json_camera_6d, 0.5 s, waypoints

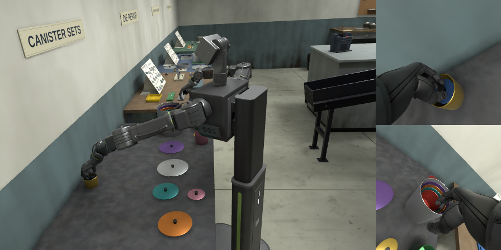R -14 -182 1939, 5 91 41, -94 -9 32, 44, tips 13 11 104, 20 68 106, 5 68 105, -8 34 56, -18 32 50. L -529 280 1514, 3 90 43, 98 -10 16, 13, tips 13 -25 104, 21 -51 106, 4 -51 105, -9 -36 47, -18 -35 43. Base. Camera 908, -5 -91 -41
{"right": {"position": [-0.014, -0.182, 1.939], "rotation": [-0.327, 0.406, -0.853, -0.944, -0.094, 0.317], "gripper": 0.044, "thumb": [0.013, 0.011, 0.104], "index": [0.020, 0.068, 0.106], "middle": [0.005, 0.068, 0.105], "ring": [-0.008, 0.034, 0.056], "little": [-0.018, 0.032, 0.050]}, "left": {"position": [-0.529, 0.280, 1.514], "rotation": [-0.188, -0.420, 0.888, 0.982, -0.104, 0.159], "gripper": 0.013, "thumb": [0.013, -0.025, 0.104], "index": [0.021, -0.051, 0.106], "middle": [0.004, -0.051, 0.105], "ring": [-0.009, -0.036, 0.047], "little": [-0.018, -0.035, 0.043]}, "base": [0.000, 0.000, 0.000]}

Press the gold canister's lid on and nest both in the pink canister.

{"right": {"position": [0.042, -0.053, 1.978], "rotation": [-0.328, 0.405, -0.853, -0.944, -0.094, 0.317], "gripper": 0.044, "thumb": [0.013, 0.011, 0.104], "index": [0.020, 0.068, 0.106], "middle": [0.005, 0.068, 0.105], "ring": [-0.008, 0.034, 0.055], "little": [-0.018, 0.033, 0.050]}, "left": {"position": [-0.479, 0.165, 1.435], "rotation": [0.383, -0.409, 0.828, 0.923, 0.125, -0.365], "gripper": 0.045, "thumb": [0.013, -0.011, 0.105], "index": [0.020, -0.068, 0.106], "middle": [0.005, -0.067, 0.105], "ring": [-0.009, -0.034, 0.055], "little": [-0.018, -0.034, 0.048]}, "base": [0.000, 0.000, 0.000]}
